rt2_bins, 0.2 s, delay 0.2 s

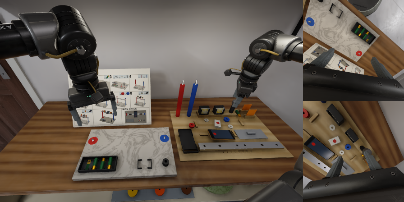R 455 -648 148, 12 -8 -99, 66 -74 14, 64. L 527 -7 225, 0 0 -100, 0 100 0, 110. Base. Head -24 38. Camera 129 -36 567, 72 -33 -61, -41 -91 0

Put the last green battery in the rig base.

0 129 104 106 133 139 149 106 128 128 128 128 128 128 0 128 128 128 128 128
